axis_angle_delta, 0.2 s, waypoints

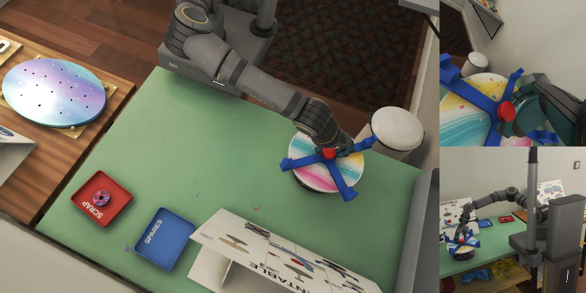R 280 477 112, 1 -1 -100, -48 88 -1, 43, tips 13 11 104, 18 67 105, 4 67 105. Base. Camera 759 361 851, -44 -18 -88, -42 91 3

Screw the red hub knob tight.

position: 0.1 0.0 -0.1; rotation: 0.00 0.03 1.00 30.0; gripper: 4.3; thumb: 0.0 0.0 0.0; index: 0.0 0.1 0.0; middle: 0.0 0.0 0.0
base: 0.0 0.0 0.0
